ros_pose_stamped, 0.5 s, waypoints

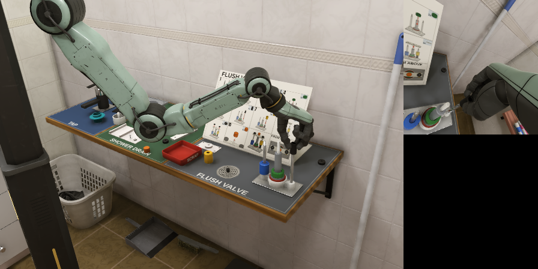R 625 -369 182, 1 -2 -100, 93 -37 2, 12, tips 20 40 149, 31 71 150, 8 70 150, -14 51 68. Base. Camera -185 -1135 802, 46 75 -47, 84 -55 -6
pose: {position: {x: 0.6248, y: -0.3690, z: 0.1817}, orientation: {x: 0.828, y: 0.560, z: -0.002, w: 0.014}}
gripper: {position: 0.0116}
thumb: {thumb_x: 0.0202, thumb_y: 0.0399, thumb_z: 0.1485}
index: {index_x: 0.0311, index_y: 0.0710, index_z: 0.1499}
middle: {middle_x: 0.0085, middle_y: 0.0702, middle_z: 0.1502}
ring: {ring_x: -0.0137, ring_y: 0.0509, ring_z: 0.0676}
base: {forward: 0.0000, left: 0.0000, turn_left: 0.000}

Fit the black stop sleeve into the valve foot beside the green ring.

pose: {position: {x: 0.6252, y: -0.3687, z: 0.1185}, orientation: {x: 0.828, y: 0.560, z: -0.002, w: 0.014}}
gripper: {position: 0.0000}
thumb: {thumb_x: 0.0209, thumb_y: 0.0504, thumb_z: 0.1455}
index: {index_x: 0.0301, index_y: 0.0659, index_z: 0.1483}
middle: {middle_x: 0.0081, middle_y: 0.0641, middle_z: 0.1478}
ring: {ring_x: -0.0137, ring_y: 0.0509, ring_z: 0.0675}
